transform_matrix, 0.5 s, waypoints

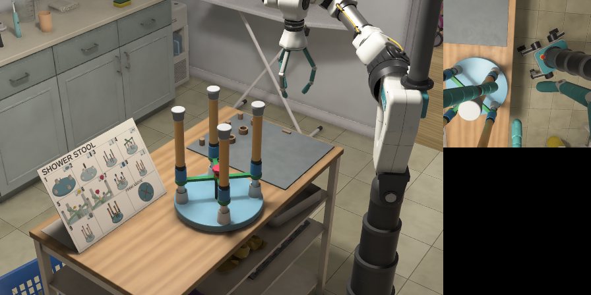R 318 -185 456, -2 5 -100, -55 83 5, 65, tips 0 -39 199, 34 19 200, -34 19 199. Base. Camera 316 1627 1383, 10 -84 -54, -99 -12 0
matrix: -0.833 -0.553 -0.023 0.318 -0.553 0.832 0.046 -0.185 -0.006 0.051 -0.999 0.456; gripper: 0.065; thumb: 0.000 -0.039 0.199; index: 0.034 0.019 0.200; middle: -0.034 0.019 0.199
base: 0.000 0.000 0.000

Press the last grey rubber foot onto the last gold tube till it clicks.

matrix: -0.833 -0.552 -0.033 0.299 -0.553 0.832 0.045 -0.186 0.003 0.056 -0.998 0.460; gripper: 0.064; index: 0.033 0.019 0.199; middle: -0.033 0.019 0.199
